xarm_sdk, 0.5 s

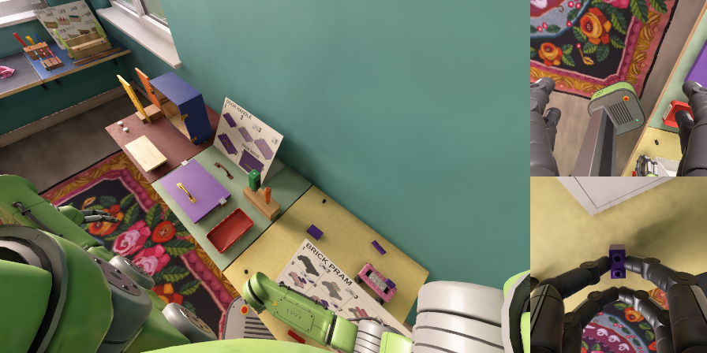R 172 31 27, 0 1 -100, -88 -47 0, 10, tips 18 -13 145, 18 12 145, -18 5 144, -18 -6 144. L 269 551 327, 0 0 -100, 90 -44 0, 126, tips 18 74 147, 18 -74 147, -18 -74 147, -18 74 147. Base. Camera 103 7 955, 56 4 -82, 8 -100 0
right.set_servo_cartesian([171.7, 31.0, 26.6, 179.9, 0.4, -61.9])
right.set_gripper_position(65)
right.move_thumb(18.3, -13.2, 145.4)
right.move_index(18.4, 12.4, 145.3)
right.move_middle(-18.4, 4.5, 143.8)
right.move_ring(-18.4, -5.8, 143.6)
left.set_servo_cartesian([268.9, 551.4, 327.5, 180.0, 0.1, 63.9])
left.set_gripper_position(850)
left.move_thumb(18.4, 74.0, 146.6)
left.move_index(18.4, -74.1, 146.5)
left.move_middle(-18.4, -74.1, 146.5)
left.move_ring(-18.4, 74.1, 146.5)
base.move(0.0, 0.0, 0.0)

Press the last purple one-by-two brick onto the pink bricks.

right.set_servo_cartesian([222.9, 42.1, 73.1, 179.8, 0.1, -66.7])
right.set_gripper_position(0)
right.move_thumb(18.3, 12.8, 130.4)
right.move_index(18.4, -24.6, 121.3)
right.move_middle(-18.4, -27.5, 120.8)
right.move_ring(-18.4, 26.2, 121.6)
left.set_servo_cartesian([268.8, 551.1, 327.6, 180.0, 0.1, 63.9])
base.move(0.0, -0.1, 0.0)
